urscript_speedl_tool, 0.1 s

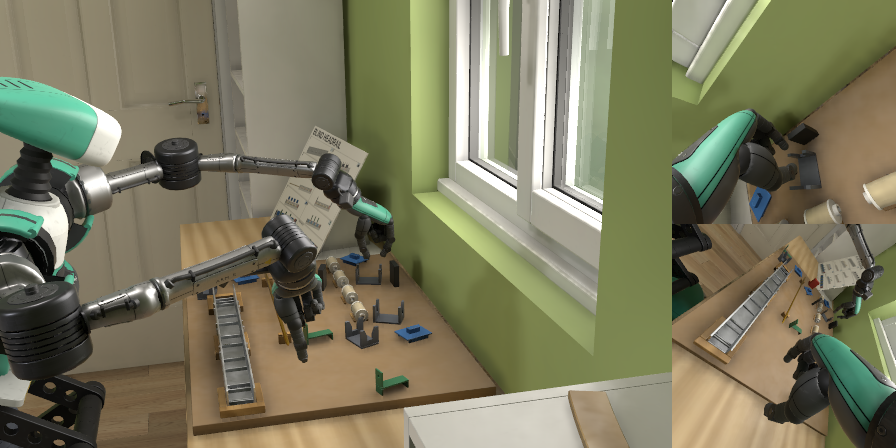R -78 543 1148, 16 99 2, -19 1 98, 44, tips 15 6 125, 15 87 125, 6 44 74, -10 40 66, -21 39 60. L 65 595 1702, -3 99 14, -98 0 -22, 11, tips 15 -28 124, 15 -65 125, 6 -44 75, -10 -40 66, -22 -39 59. Base. Camera 686, -1 30 96, 100 4 0

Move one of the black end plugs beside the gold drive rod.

speedl(in_tool([0.000, 0.000, 0.000, 0.00, 0.00, 0.00]), a=5) # right
rq_move(138) # right
set_thumb([0.000, 0.000, 0.000]) # right
set_index([0.000, 0.000, 0.000]) # right
set_middle([0.000, 0.000, 0.000]) # right
set_ring([0.000, 0.000, 0.000]) # right
set_little([0.000, 0.000, 0.000]) # right
speedl(in_tool([0.004, 0.000, -0.002, 0.00, 0.00, 0.00]), a=5) # left
rq_move(224) # left
set_thumb([0.000, 0.000, 0.000]) # left
set_index([0.000, 0.000, 0.000]) # left
set_middle([0.000, 0.000, 0.000]) # left
set_ring([0.000, 0.000, 0.000]) # left
set_little([0.000, 0.000, 0.000]) # left
set_base([0.000, -0.008, -0.01])
